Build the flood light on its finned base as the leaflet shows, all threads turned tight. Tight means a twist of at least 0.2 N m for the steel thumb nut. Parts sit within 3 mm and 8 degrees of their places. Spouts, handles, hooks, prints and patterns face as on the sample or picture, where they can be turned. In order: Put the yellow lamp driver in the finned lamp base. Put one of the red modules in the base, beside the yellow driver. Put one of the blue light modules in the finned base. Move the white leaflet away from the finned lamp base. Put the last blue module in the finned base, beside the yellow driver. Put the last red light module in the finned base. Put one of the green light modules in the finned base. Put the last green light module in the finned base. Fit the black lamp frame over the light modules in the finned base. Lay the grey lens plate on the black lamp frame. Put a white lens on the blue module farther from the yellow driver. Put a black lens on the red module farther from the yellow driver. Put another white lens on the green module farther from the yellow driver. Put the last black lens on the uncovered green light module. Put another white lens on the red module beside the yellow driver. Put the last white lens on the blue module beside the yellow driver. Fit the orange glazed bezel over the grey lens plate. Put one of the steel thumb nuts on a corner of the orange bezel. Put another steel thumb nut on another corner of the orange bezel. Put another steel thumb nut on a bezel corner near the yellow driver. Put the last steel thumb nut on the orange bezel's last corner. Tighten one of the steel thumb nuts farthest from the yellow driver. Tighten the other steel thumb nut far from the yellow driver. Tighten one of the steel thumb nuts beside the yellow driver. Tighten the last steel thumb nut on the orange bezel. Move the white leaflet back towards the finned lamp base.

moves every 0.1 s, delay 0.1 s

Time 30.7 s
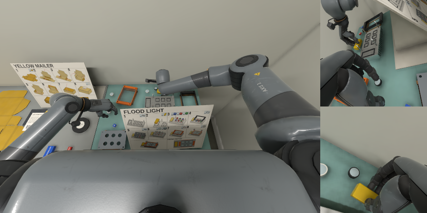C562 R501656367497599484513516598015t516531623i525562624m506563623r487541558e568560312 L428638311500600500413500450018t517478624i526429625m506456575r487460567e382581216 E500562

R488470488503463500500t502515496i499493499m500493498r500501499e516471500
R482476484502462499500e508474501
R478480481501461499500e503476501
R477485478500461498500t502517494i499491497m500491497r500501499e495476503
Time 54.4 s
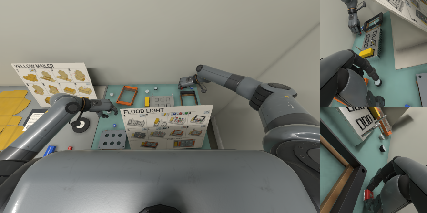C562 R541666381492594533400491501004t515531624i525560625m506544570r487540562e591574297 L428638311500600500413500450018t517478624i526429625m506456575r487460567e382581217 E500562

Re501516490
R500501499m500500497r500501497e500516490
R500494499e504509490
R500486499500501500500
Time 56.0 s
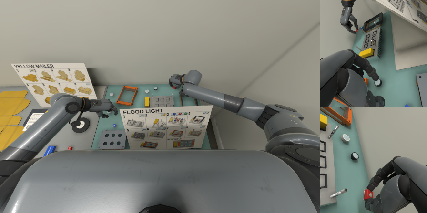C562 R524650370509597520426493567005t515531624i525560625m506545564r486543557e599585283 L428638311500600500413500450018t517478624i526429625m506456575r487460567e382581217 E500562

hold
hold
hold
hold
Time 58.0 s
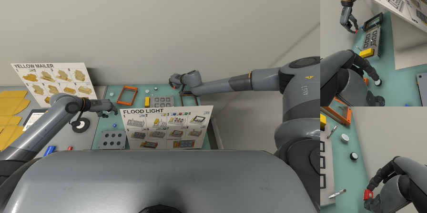C562 R524649370509598520426493567006t516530624i525560625m506545566r487542559e597553300 L428638311500600500413500450018t517478624i526429625m506456575r487460567e382581217 E500562

R500493500 L497504497500507500500
R502486500 L494510493500515500500
R512481500 L491515490500523500500
R524481500e514478490 L490519488500528500500
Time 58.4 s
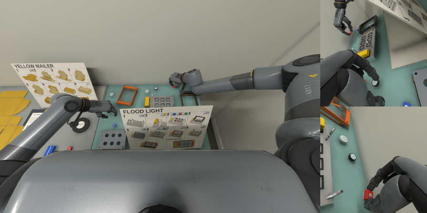C562 R524646370509598520426493567006t516530624i525560625m506545566r487542559e597551300 L427640309500600500408500460018t517478624i526429625m506456575r487460567e381580218 E500562

R537488501t502508498e518483484 L491521488500530500500
R543498500t502507498e519494483 L493522491499529500500
R537503499e515498485 L495518495499523500500
R525502500 L498513498500516500500
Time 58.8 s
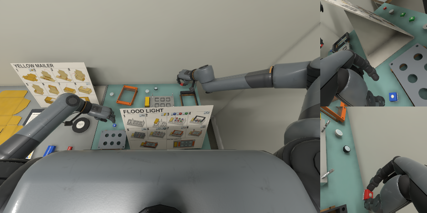C562 R538641370509598520426493567006t516531624i525560625m506545566r487542559e605544294 L423649305500600500400500502018t517478624i526429625m506456575r487460567e379580226 E500562

R512501500 L499507499500508500500
L499502500
hold
hold
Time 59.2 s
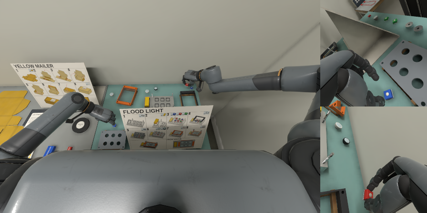C562 R545642370508598520426493567006t516530624i525560625m506545566r487542559e607544291 L422653304500600500401500517018t517478624i526429625m506456575r487460567e379581230 E500562

hold
hold
hold
L500501500
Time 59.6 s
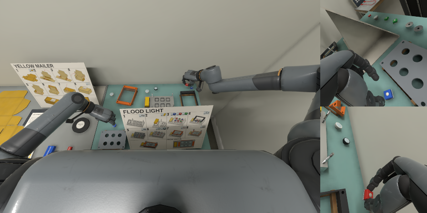C562 R545642370509598520426493567006t516530624i525560625m506545566r487542559e607544292 L422653304500600500401500517018t517478624i526429625m506456575r487460567e379581230 E500562

hold
hold
hold
Le495491504
Le488476511
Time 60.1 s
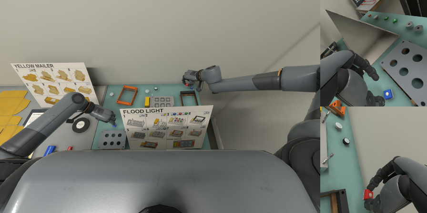C562 R545642370509598520426493567006t516530624i525560625m506545566r487542559e607544292 L422653304500600500401500517018t517478624i526429625m506456575r487460567e379581230 E500562

Le484465517
Le485462518
Le489465520
Le492467519
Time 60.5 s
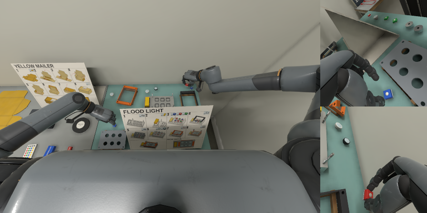C562 R545642370509598520426493567006t516530624i525560625m506545566r487542559e607544292 L423654304500600500401500517018t517478624i526429625m506456575r487460567e374568237 E500562

L500500499e495471519
Le497474518
Le499477518
L499499500e500481515
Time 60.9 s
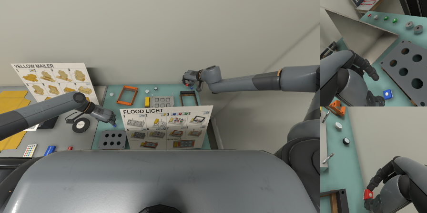C562 R545642370509598520426493567006t516530624i525560625m506545566r487542559e607544292 L423654304500600500401500517018t517478624i526429625m506456575r487460567e371556245 E500562

Le501484514
Le501485513
Rt501506499 Le501486513
Le503488512
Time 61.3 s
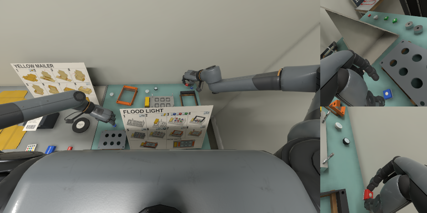C562 R545642370509598520426493567006t516530624i525560625m506545566r487542559e607544292 L422653304500600500401500517018t517478624i526429625m506456575r487460567e371547251 E500562

Le503488512
R500500500 Le503489512
hold
Le501495503
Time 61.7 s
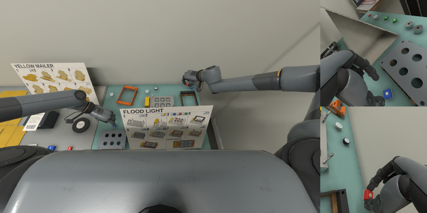C562 R545642370509598520426493567006t516530624i525560625m506545566r487542559e607544292 L422654304500600500401500517018t517478624i526429625m506456575r487460567e372542256 E500562

hold
L500500500500499500500
hold
hold
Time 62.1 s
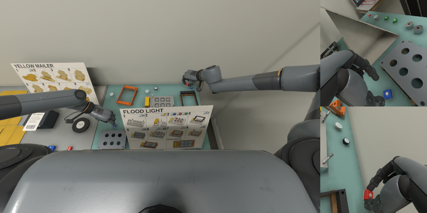C562 R545642370509598520426493567006t516530624i525560625m506545566r487542559e607544292 L422653304500600500401500517018t517478624i526429625m506456575r487460567e372541257 E500562

L501510501500498500500
L502520501500496500500
L503525501500496500500
R500500500 L501524501500496500500
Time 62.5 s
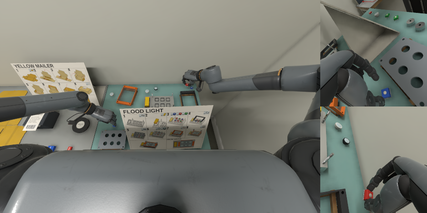C562 R545642370509598520426493567006t516530624i525560625m506545566r487542559e607544292 L423658304500600500401500513018t517478624i526429625m506456575r487460567e373544258 E500562

L500519501
L500513500
L501506500
hold
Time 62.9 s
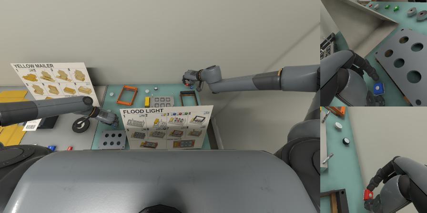C562 R545642370509598520426493567006t516530624i525560625m506545566r487542559e607544292 L423666304500600500401500510018t517478624i526429625m506456575r487460567e373550261 E500562

hold
L500501500
L500502500
hold
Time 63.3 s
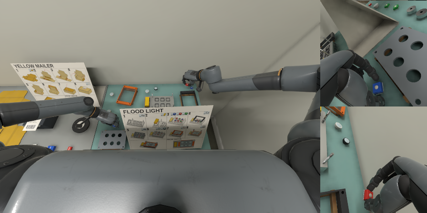C562 R545642370509598520426493567006t516530624i525560625m506545566r487542559e607544292 L423667305500600500401500510018t517478624i526429625m506456575r487460567e373550261 E500562

hold
Lt500494500i499506500
L501500499
Lt500494500
L500500500t500495500i499507500
Lt500496500i499506500
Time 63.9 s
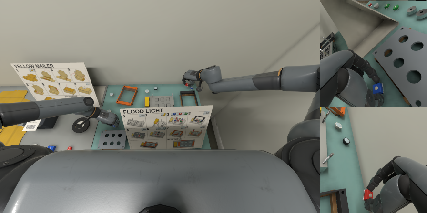C562 R545642370509598520426493567006t516530624i525560625m506545566r487542559e607544292 L424667304500600500400500510011t517472624i525434625m506456575r487460567e373550261 E500562

Lt500496500i499507500
Lt500495500i499506499
Lt501496499i500507498
Lt501492497i499510496m500500497r500500497
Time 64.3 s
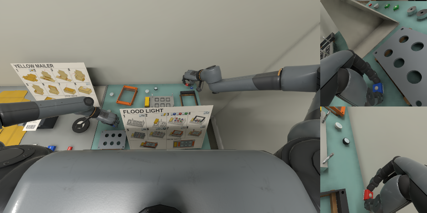C562 R545642370509598520426493567006t516530624i525560625m506545566r487542559e607544292 L424667304500600500401500510006t516470624i525438626m506456575r487460567e373550261 E500562

Lt502488496i499514495
Li499512495m500500497r500500497
Lt502487497i499512496m500500497r500500497
Lm500500497r500500497
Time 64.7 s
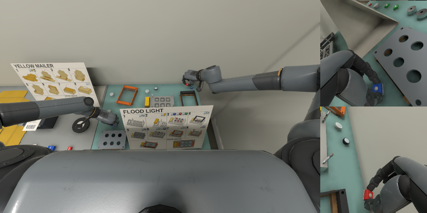C562 R545642370509598520426493567006t516530624i525560625m506545566r487542559e607544292 L424667304500600500400500510005t516469623i525440625m506456572r487460564e374550261 E500562

Lm500500497r500500497
L500498500
L500492500t504488496m500500497r500500497
L503484502
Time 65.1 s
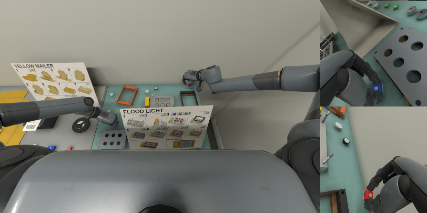C562 R545642370509598520426493567006t516530624i525560625m506545566r487542559e607544292 L424667304500600500401500510004t515469624i525440625m506456569r487460561e373550261 E500562

L515479512500497500500
L530477523500494500500t503488497i499513495m500500497r500499498e503493512
L539482530500493500500
L543489534500493500500
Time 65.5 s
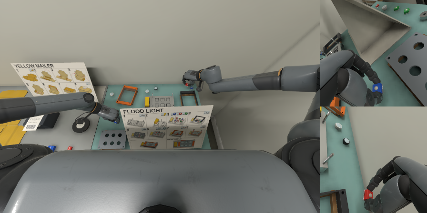C562 R545642370509598520426493567006t516530624i525560625m506545566r487542559e607544292 L430659310500600500400500506004t516469623i525440625m506456566r487460558e374547262 E500562

L545492535500492500500i499512496m500499499r500498499
L545493536500492500500
L545493534500492500500
L546492532501492500500e519508531
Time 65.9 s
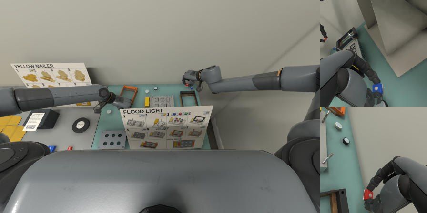C562 R545642370509598520426493567006t516530624i525560625m506545566r487542559e607544292 L449655325500600499400500494005t516469623i525440625m506455564r486457556e379552274 E500562

L548492530501492500500
L550492527501492500500
L551492523501492500500
L552492521501492500500
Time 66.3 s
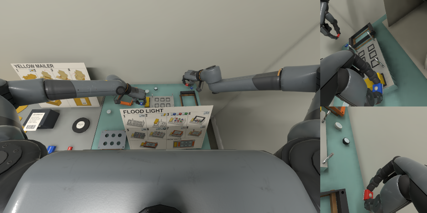C562 R545642370509598520426493567006t516530624i525560625m506545566r487542559e607544292 L471651338500600499401500483005t516469623i525440625m506455564r486457556e388556288 E500562

L553492518501492500500
L554492515501492500500
L555491514501492499500
L552491513501492499500
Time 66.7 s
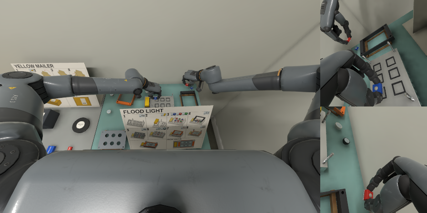C562 R545642370509598520426493567006t516530624i525560625m506545566r487542559e607544292 L494648346500600500404500472005t516469623i525440625m506455564r486457556e401563298 E500562

L542493510501493500500
L528496507501495500500
L513498503
L503499501
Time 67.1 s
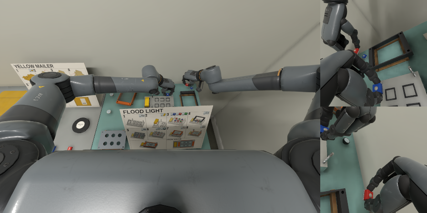C562 R545642370509598520426493567006t516530624i525560625m506545566r487542559e607544292 L513645351500600500407500463005t516469623i525440625m506455564r486457556e413569303 E500562

hold
hold
hold
hold
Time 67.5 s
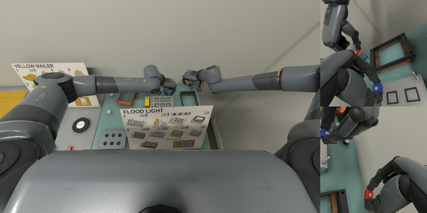C562 R545642370509598520426493567006t516530624i525560625m506545566r487542559e607544292 L514644351500600500407501462005t516469623i525440625m506455564r486457556e414570304 E500562

L500511499500501500500
L499522499e505506500
L499525499500501500500e506508499
L499524500500501500500
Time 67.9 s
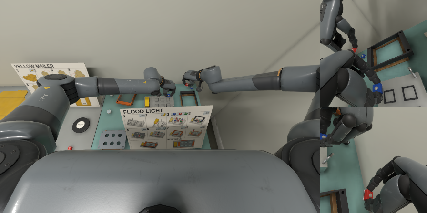C562 R545642370509598520426493567006t516530624i525560625m506545566r487542559e607544292 L514649351500600500407501463005t516469623i525440625m506455564r486457556e415571304 E500562

L499520499t504487496
L499514499
L500507500
hold
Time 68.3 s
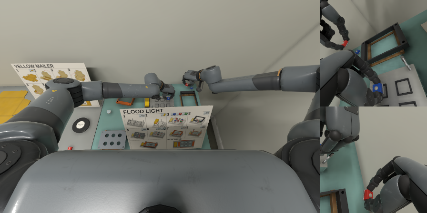C562 R545642370509598520426493567006t516530624i525560625m506545566r487542559e607544292 L513658350500600500407500464005t516468623i525439625m506455564r486457556e418575303 E500562

hold
hold
L500500500500501500500
L500500499500502500500
L500501499500502500500
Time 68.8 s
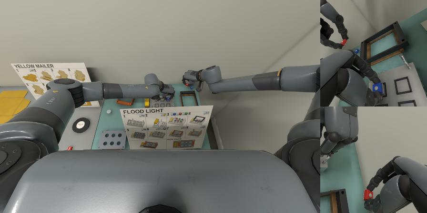C562 R545642370509598520426493567006t516530624i525560625m506545566r487542559e607544292 L513658351501600500407501464005t517468623i525439625m506455563r486457556e418575303 E500562

L500502500
L500503500
L501503500
L501503500
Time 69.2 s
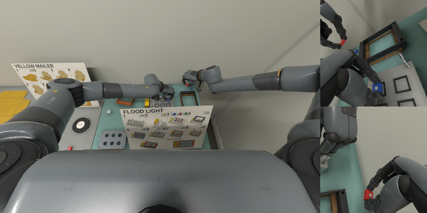C562 R545642370509598520426493567006t516530624i525560625m506545566r487542559e607544292 L513659351501600500406501466005t517468623i525439625m506455563r486457556e418575303 E500562

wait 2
L500501500t501494499i499507498
L500500500t500499500i500500501
Lt500501500i500499500
Lt500501500i500498500
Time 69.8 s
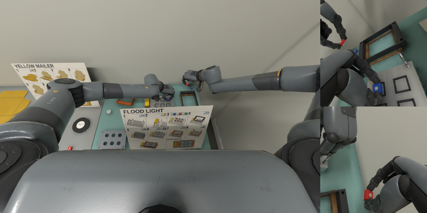C562 R545642370509598520426493567006t516530624i525560625m506545566r487542559e607544292 L513659351501600501406501466006t516470624i525439626m506455563r486457556e418575303 E500562

Lt500502500i500498499
Lt500503500i500497500
Li500497500
Lt500501500i500498500
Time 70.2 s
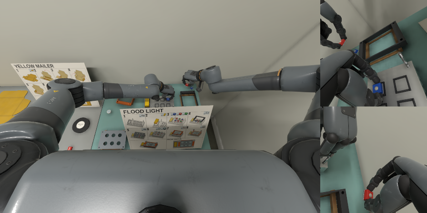C562 R545642370509598520426493567006t516530624i525560625m506545566r487542559e607544292 L513659351501600500406501466009t516472624i525436625m506455563r486457556e418575303 E500562

L501499500
L501494500t501505500i501494500m500500502r500502504
L501487500m500501509r500501505
L500478500m500501508r500500506
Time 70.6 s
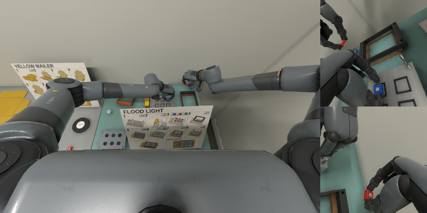C562 R545642370509598520426493567006t516530624i525560625m506545566r487542559e607544292 L513658350501600500406501466015t516475624i525432626m506456564r487458558e418575303 E500562

L500472499m500500509r500501506
L500472499i500500499r500501505
L500477500
L500487500r500501502
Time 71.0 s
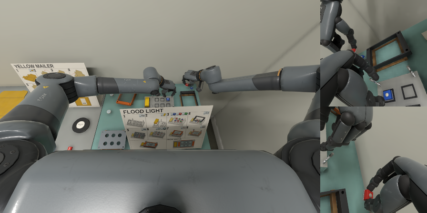C562 R545642370509598520426493567006t516530624i525560625m506545566r487542559e607544292 L513646351501600501406501466019t517478624i526429625m506456574r487459565e415570304 E500562

hold
L500499500
hold
hold
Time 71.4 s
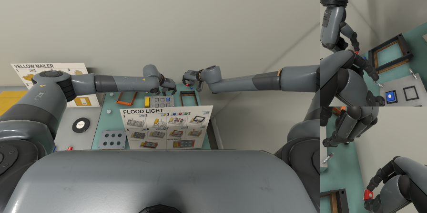C562 R545642370509598520426493567006t516530624i525560625m506545566r487542559e607544292 L513644351501600500406501466019t517478624i526429625m506456575r487460567e414568304 E500562

Lt500503500i500496501m500500503
Lt500513501i501487502m500496520
Lt500525501i502474501m500474542
Lt500527499i503473499m500450544
Lt500524497i502478497m500442530
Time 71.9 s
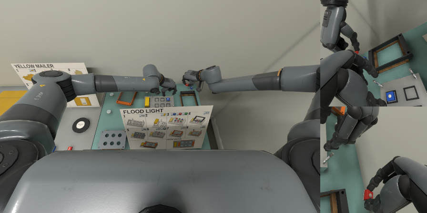C562 R545642370509598520426493567006t516530624i525560625m506545566r487542559e607544292 L513644351501600500406501466039t517489625i527416627m506452596r487460567e414568304 E500562

Lm500466510
Lm500480500
Li500498499m500492499
Lt500498501i500502501m500501500
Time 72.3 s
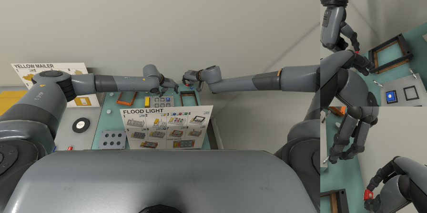C562 R545642370509598520426493567006t516530624i525560625m506545566r487542559e607544292 L513644351501600500406501466096t517512622i529395624m506399625r487460567e414568304 E500562

L500493500499496500500t500493502i499508501m500511500
L500485500497492500500t500489502i499511501
L499477499495487500500t500487501i499511500m500511500
L499471497493483500500t500490500i499509499m500512499e494492500
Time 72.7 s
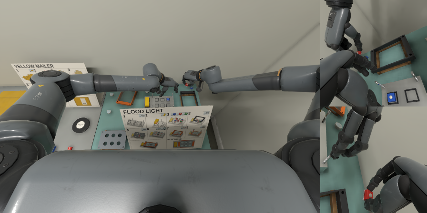C562 R545642370509598520426493567006t516530624i525560625m506545566r487542559e607544292 L513641350501600498408500461088t517508623i528403625m506404625r487460567e413568304 E500562

L499468496492481501500i499509499m500512500e494489501
L499468494492481502500i499511500m500512500e496488502
L498469492492482502500t500497498i499512500m500512500
L497470490492482503500t500492499i499511500m500505500
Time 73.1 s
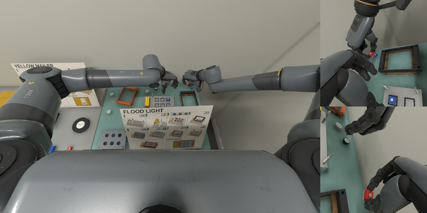C562 R545642370509598520426493567006t516530624i525560625m506545566r487542559e607544292 L513628349501599487422493438064t517497624i527416625m506418625r487460567e411563304 E500562

L497471488492482504500t500488500i500505500m500505500
L496472486492482504500t500488500i500504500m500503500
L496473484493482504500t500499500i500501500m500501500
L496475482492482505500t500497500i500504500m500504500r500500499
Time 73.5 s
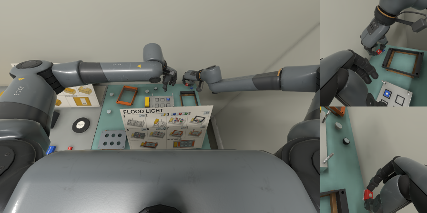C562 R545642370509598520426493567006t516530624i525560625m506545566r487542559e607544292 L511615343502597476443481420045t517486623i526425625m506426625r487460567e410559305 E500562

L495476480492483506500t500497500i500501500m500501500r500499500
L495478478492483506500t500495500
L494478477492483506500t500495500r500500501
L494479477492483507500i500502500m500501500r500501500
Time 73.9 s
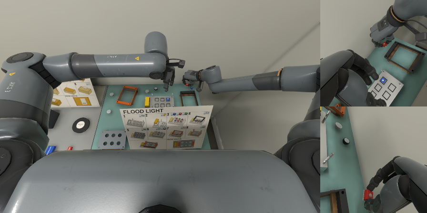C562 R545642370509598520426493567006t516530624i525560625m506545566r487542559e607544292 L509604334503594465468468411039t517483624i526428625m506428625r487459566e410554306 E500562

L494479478492483508500t500499500i500499500m500499500e508482506
L495480478491484508500t500499500i500499500e509482506
L496483482493488507500m500499500e509489505
L497489487495492505500r500499500e506494503
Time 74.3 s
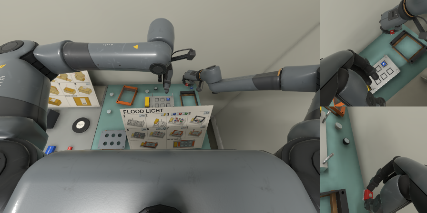C562 R545642370509598520426493567006t516530624i525560625m506545566r487542559e607544292 L507595324503589455495455411037t517480624i526427625m506427625r487460566e413547308 E500562

L499494493497495503500
hold
hold
hold
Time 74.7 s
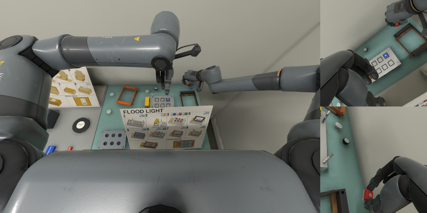C562 R545642370509598520426493567006t516530624i525560625m506545566r487542559e607544292 L506592320503587451505451413037t517480624i526427625m506427625r487459566e415546309 E500562

hold
B492500500
B479500500
B469500500
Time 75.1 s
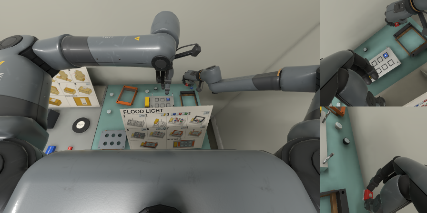C562 R545642369509598519426493567006t516530624i525560625m506545566r487542559e607544291 L506592320502587450505450413037t517480624i526427625m506427625r487459566e415545308 E500562

B469500501
B480500501
hold
hold
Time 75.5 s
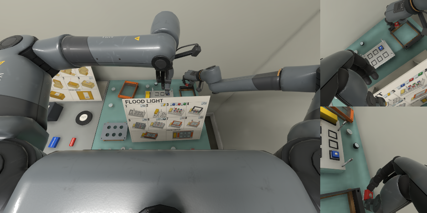C562 R545641371509597521426492567006t516530624i525560625m506545566r487542559e607545295 L506591321502587451505451413037t517480624i526427625m506427625r487459566e415546312 E500562

R500506508499500500500
hold
hold
R500496495
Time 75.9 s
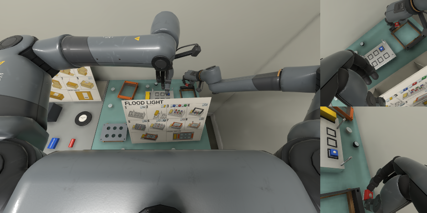C563 R545643369509598519426493567006t516530624i525560625m506545566r487542559e607544289 L506592320503587450505450414037t517480624i526427625m506427625r487459566e415545307 E500562

hold
hold
hold
L500502500i500501500m500501500
